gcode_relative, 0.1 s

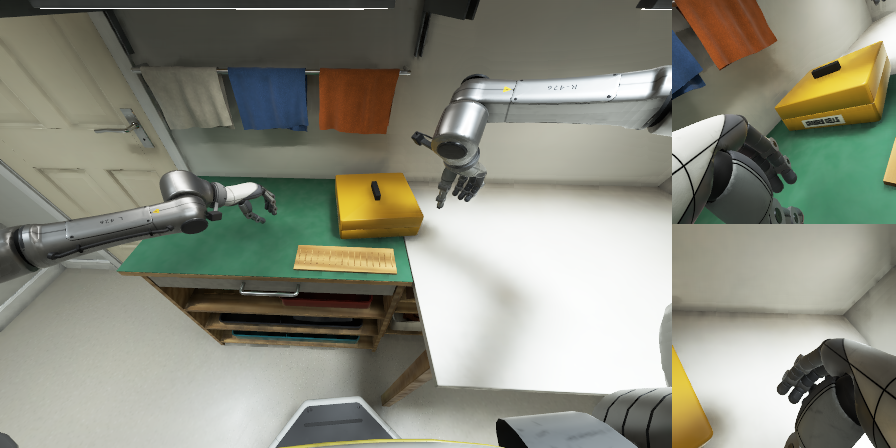R 583 -336 188, 0 0 -100, 47 -88 0, 59, tips 12 13 134, 25 89 135, 6 88 135, -11 89 131. L 652 176 91, 12 -27 -96, -69 67 -28, 24, tips 15 -31 135, 25 -70 136, 6 -71 135, -11 -71 132. Base. Head -4 45. Camera 136 -5 565, 70 -5 -71, -6 -100 0

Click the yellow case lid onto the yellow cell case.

M2
